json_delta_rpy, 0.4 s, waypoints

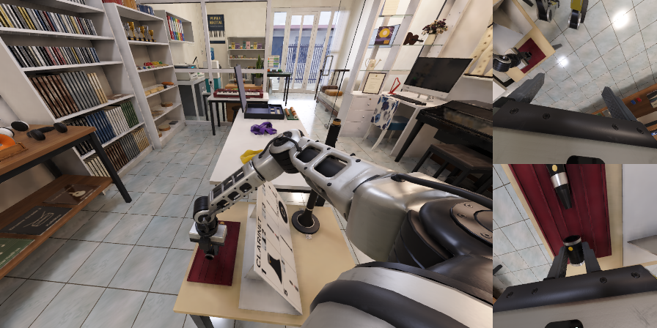R 431 -140 73, 0 4 -100, -71 -71 -2, 29. L 335 170 529, 0 0 -100, 0 100 0, 110. Base. Camera 111 -53 654, 66 -50 -57, -60 -80 0

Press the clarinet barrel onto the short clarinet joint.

{"right": {"position": {"x": -0.6, "y": -26.5, "z": 154.1}, "rotation": {"roll": 19.9, "pitch": 4.5, "yaw": -17.8}, "grip": 0.17}, "left": {"position": {"x": -0.1, "y": -0.2, "z": 0.1}}, "base": {"forward": 0.1, "left": 0.0, "turn_left": 0.0}}
